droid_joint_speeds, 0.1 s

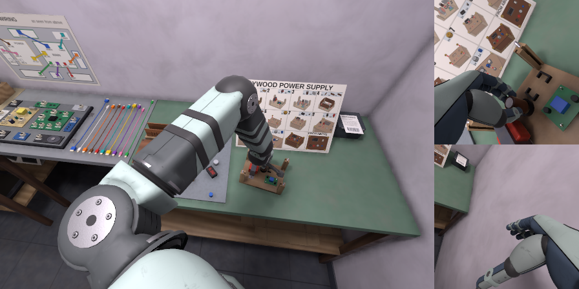R joints 166 -1 -85 100 -79 -37 -11, 332 -454 549, 0 0 -100, 100 0 0, 81, tips 13 -10 103, 18 89 104, 3 90 105, -11 90 102. L joints 101 8 12 86 16 22 5, 571 221 51, 0 -2 -100, -97 -24 0, 14, tips 14 -26 104, 20 -53 105, 5 -52 105, -8 -36 47. Torso joints 838. Base. Head 43 52. Camera 109 51 764, 45 42 -79, 69 -73 0

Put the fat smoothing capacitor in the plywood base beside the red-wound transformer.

[0.00, -0.01, 0.00, 0.00, 0.00, 0.00, 0.00, 0.00, 0.000, 0.000, 0.000, 0.000, 0.000, 0.000, 0.000, 0.000, 0.000, 0.000, 0.000, 0.000, -0.09, -0.02, 0.00, -0.12, -0.02, -0.03, -0.01, 1.00, 0.000, 0.000, 0.000, 0.000, 0.000, 0.000, 0.000, 0.000, 0.000, 0.000, 0.000, 0.000, 0.000, 0.000, 0.000, 0.00, 0.00, 0.00]
